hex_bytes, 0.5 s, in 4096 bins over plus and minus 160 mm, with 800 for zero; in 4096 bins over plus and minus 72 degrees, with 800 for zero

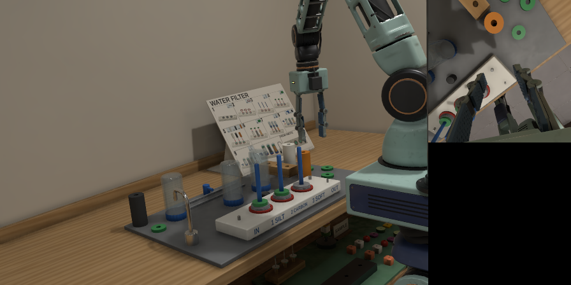R 257 312 1361, 1 100 -1, 96 0 29, 54. Base. Camera 1353, -2 22 97, 99 11 0

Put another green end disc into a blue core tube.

A67B47B8880B8076EF9B1800800800
